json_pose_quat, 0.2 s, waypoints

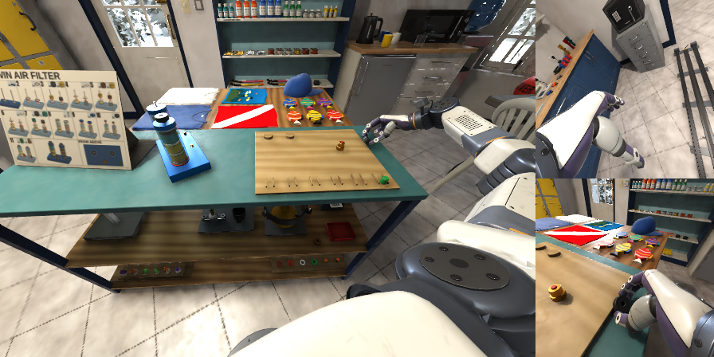R 496 -685 22, 21 52 -83, 97 -23 10, 27, tips 15 26 124, 24 68 125, 6 68 125, -10 40 60, -21 39 54. L 101 731 167, 0 0 -100, 12 -99 0, 96, tips 15 12 123, 21 -106 124, 4 -106 125, -13 -107 122, -28 -104 102. Base. Head -27 44. Camera 123 -38 405, 64 -33 -69, -46 -89 0
{"right": {"position": [0.496, -0.685, 0.022], "rotation": [0.140, -0.743, -0.603, -0.256], "gripper": 0.027, "thumb": [0.015, 0.026, 0.124], "index": [0.024, 0.068, 0.125], "middle": [0.006, 0.068, 0.125], "ring": [-0.010, 0.040, 0.060], "little": [-0.021, 0.039, 0.054]}, "left": {"position": [0.101, 0.731, 0.167], "rotation": [0.000, 0.998, 0.062, -0.002], "gripper": 0.096, "thumb": [0.015, 0.012, 0.123], "index": [0.021, -0.106, 0.124], "middle": [0.004, -0.106, 0.125], "ring": [-0.013, -0.107, 0.122], "little": [-0.028, -0.104, 0.102]}, "base": [0.000, 0.000, 0.000], "head": [-0.473, 0.768]}

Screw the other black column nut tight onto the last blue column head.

{"right": {"position": [0.496, -0.685, 0.051], "rotation": [0.139, -0.743, -0.603, -0.256], "gripper": 0.012, "thumb": [0.016, 0.039, 0.121], "index": [0.023, 0.061, 0.123], "middle": [0.006, 0.062, 0.123], "ring": [-0.010, 0.040, 0.058], "little": [-0.021, 0.040, 0.052]}, "left": {"position": [0.100, 0.731, 0.167]}, "head": [-0.474, 0.768]}
